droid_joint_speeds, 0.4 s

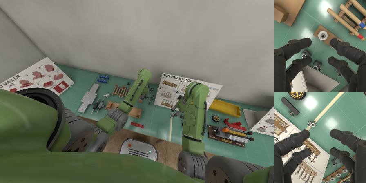R joints -2 -46 89 66 125 141 -8, 401 -189 191, 0 -1 -100, -71 71 0, 33, tips 19 -25 146, 18 24 147, -18 25 146, -18 -25 147. L joints -16 3 35 68 50 -136 -80, 503 81 107, -2 2 -100, 83 56 0, 30, tips 19 24 146, 18 -22 146, -18 -23 146, -18 22 146. Torso joints 805. Base. Camera 99 17 837, 50 13 -85, 26 -97 0

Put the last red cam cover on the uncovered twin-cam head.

[0.00, -0.01, 0.00, 0.01, 0.00, 0.00, 0.00, 0.74, 0.000, 0.000, 0.000, 0.000, 0.000, 0.000, 0.000, 0.000, 0.000, 0.000, 0.000, 0.000, -0.15, 0.65, -0.58, -0.44, -0.38, 0.62, -1.23, 0.74, 0.000, 0.000, -0.003, 0.000, 0.000, 0.000, 0.000, 0.000, 0.000, 0.000, 0.000, 0.000, 0.000, 0.000, 0.000, 0.000]
